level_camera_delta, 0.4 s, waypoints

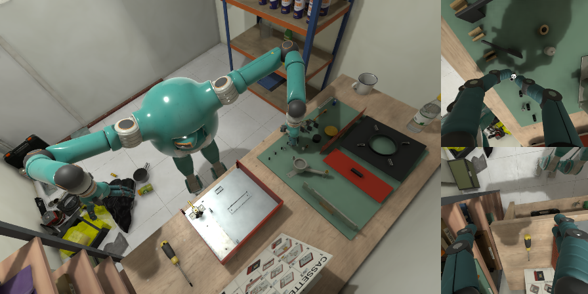R -499 756 277, -1 100 0, 81 1 58, 126, tips 0 -75 146, 12 74 147, -12 74 147. L 208 936 616, 0 100 2, 18 2 -98, 36, tips 0 10 145, 12 -12 146, -12 -74 146. Base. Camera 972, -11 83 54, 99 13 0

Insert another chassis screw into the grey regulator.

R500500500 L500478500500500500499t500500501i500501500m500501500 B500500500
